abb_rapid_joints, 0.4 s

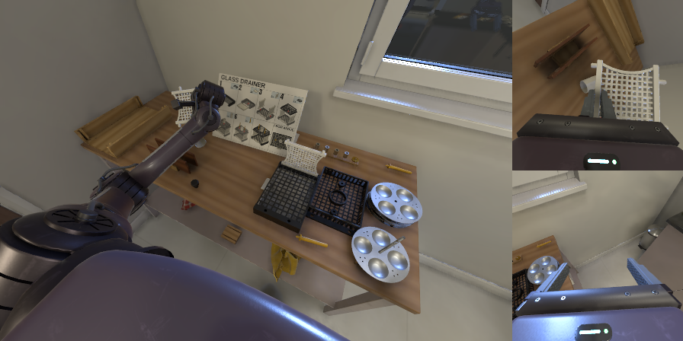R joints 67 123 -54 136 -56 -16 -47, 411 -498 357, 69 -34 -64, -43 -90 1, 110. L joints 30 44 -22 89 35 -100 -73, 571 524 224, 19 66 -72, 63 48 61, 11. Torso joints 780. Base. Head 27 50. Camera 123 34 666, 57 28 -77, 45 -89 0
T_ROB_R: MoveAbsJ [67.3,122.8,-54.3,135.7,-56.0,-15.6,-47.2], vmax, fine, tool0;
T_ROB_R: g_MoveTo 110.0;
T_ROB_L: MoveAbsJ [29.9,44.5,-21.8,88.8,34.9,-100.3,-73.4], vmax, fine, tool0;
T_ROB_L: g_MoveTo 10.8;
Set_torso [780.1];
Set_base [0.0,0.0,0.0];
Set_head [26.6,50.4];

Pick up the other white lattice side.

T_ROB_L: MoveAbsJ [28.6,47.3,-30.8,97.0,43.1,-97.0,-56.6], vmax, fine, tool0;
T_ROB_L: g_MoveTo 0.0;
